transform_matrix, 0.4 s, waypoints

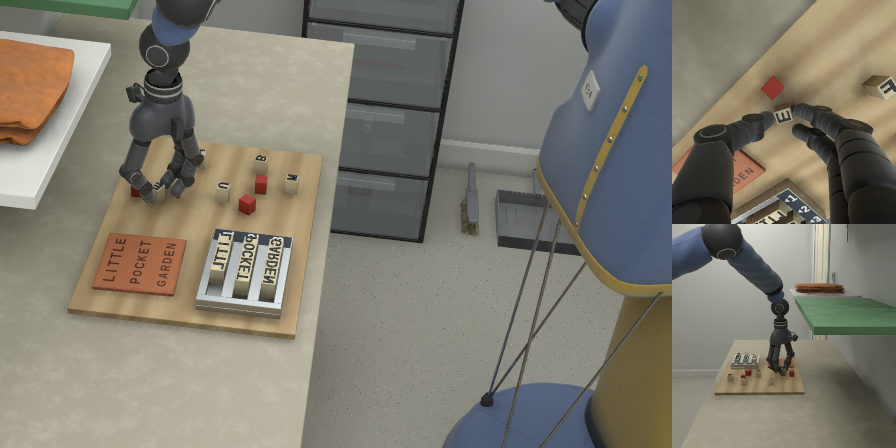R 829 -165 46, 3 -1 -100, -87 -49 -3, 24, tips 0 -24 177, 15 23 178, -15 22 178. Base. Camera 955 1358 1148, -22 -76 -61, -97 21 9
matrix: 0.488 -0.872 0.034 0.829 -0.872 -0.489 -0.007 -0.165 0.023 -0.026 -0.999 0.046; gripper: 0.024; thumb: 0.000 -0.024 0.177; index: 0.015 0.023 0.178; middle: -0.015 0.022 0.178
base: 0.000 0.000 0.000

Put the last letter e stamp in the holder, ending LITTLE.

matrix: 0.478 -0.878 0.037 0.830 -0.878 -0.478 -0.011 -0.165 0.028 -0.027 -0.999 0.046; gripper: 0.013; thumb: 0.000 -0.019 0.177; index: 0.015 0.019 0.178; middle: -0.015 0.017 0.178
